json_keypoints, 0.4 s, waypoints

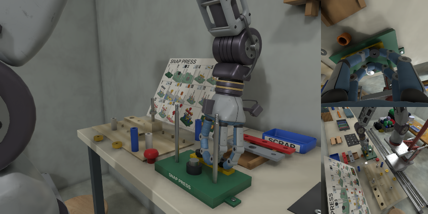R 706 -3 869, -19 2 -98, -36 -93 5, 17, tips 18 -16 146, 18 17 146, -18 5 142, -18 -5 142. Camera 325 -316 1104, 57 79 -22, 81 -59 -2
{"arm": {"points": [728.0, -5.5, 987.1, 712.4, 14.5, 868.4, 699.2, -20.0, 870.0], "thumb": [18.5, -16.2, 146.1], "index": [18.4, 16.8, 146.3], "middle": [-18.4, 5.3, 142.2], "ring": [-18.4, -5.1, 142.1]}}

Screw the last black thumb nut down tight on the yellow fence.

{"arm": {"points": [727.9, -6.5, 987.5, 727.8, 9.9, 868.1, 706.1, 4.2, 869.4], "thumb": [18.5, 3.7, 136.8], "index": [18.4, -12.8, 131.4], "middle": [-18.4, -11.3, 132.8], "ring": [-18.4, 11.1, 132.8]}}
